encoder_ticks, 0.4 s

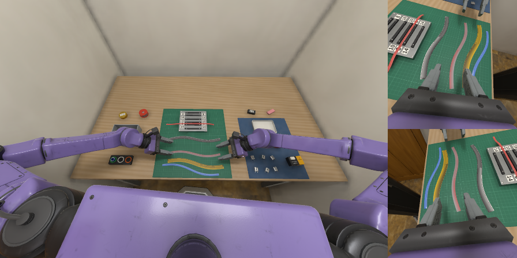R joints 98 61 45 122 123 32 -89, 352 -106 64, -10 72 -69, 99 14 1, 54. L joints 83 79 59 129 99 29 -65, 355 150 62, 13 -71 -69, -99 -16 -1, 54. Torso joints 765. Base. Head 5 60. Camera 116 6 682, 50 4 -86, 9 -100 0
3166,2746,2561,3433,3445,2412,1032,54,2998,2948,2716,3513,3175,2374,1307,54,765,0,0,2048,2106,2729

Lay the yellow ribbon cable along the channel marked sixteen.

3160,2787,2475,3497,3429,2350,993,54,2941,2981,2666,3569,3070,2280,1389,54,765,0,0,2048,2106,2728
